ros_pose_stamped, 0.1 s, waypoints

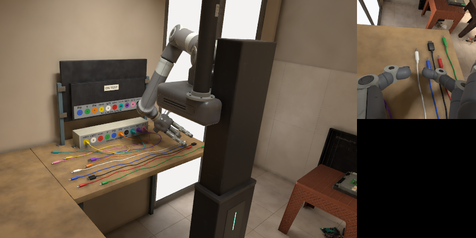R 456 -238 52, -18 -69 -70, -98 11 15, 21, tips 0 -24 158, 30 123 159, 0 21 160, -30 123 159. Base. Camera -623 775 675, 69 -65 -33, -66 -74 8
pose: {position: {x: 0.4563, y: -0.2381, z: 0.0523}, orientation: {x: 0.635, y: -0.668, z: 0.205, w: 0.330}}
gripper: {position: 0.0214}
thumb: {thumb_x: 0.0000, thumb_y: -0.0235, thumb_z: 0.1578}
index: {index_x: 0.0303, index_y: 0.1229, index_z: 0.1586}
middle: {middle_x: 0.0000, middle_y: 0.0211, middle_z: 0.1599}
ring: {ring_x: -0.0303, ring_y: 0.1229, ring_z: 0.1587}
base: {forward: 0.0000, left: 0.0000, turn_left: 0.000}

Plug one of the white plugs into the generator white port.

pose: {position: {x: 0.4505, y: -0.2597, z: 0.0323}, orientation: {x: 0.633, y: -0.669, z: 0.205, w: 0.332}}
gripper: {position: 0.0222}
thumb: {thumb_x: 0.0000, thumb_y: -0.0237, thumb_z: 0.1579}
index: {index_x: 0.0303, index_y: 0.1252, index_z: 0.1567}
middle: {middle_x: 0.0000, middle_y: 0.0217, middle_z: 0.1596}
ring: {ring_x: -0.0303, ring_y: 0.1253, ring_z: 0.1567}
